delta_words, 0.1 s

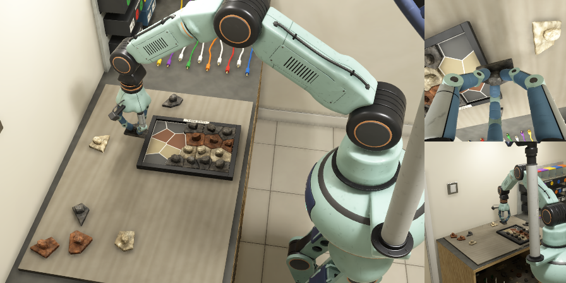R -209 1055 1038, -2 100 0, -52 -1 85, 18, tips 0 -18 146, 14 9 146, -15 8 146. Base. Camera 1145, 1 73 68, 100 -1 0

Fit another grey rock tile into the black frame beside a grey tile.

R right 38 near 41 tipright 1 close 15t500513494i486490491m517491491 B500500500
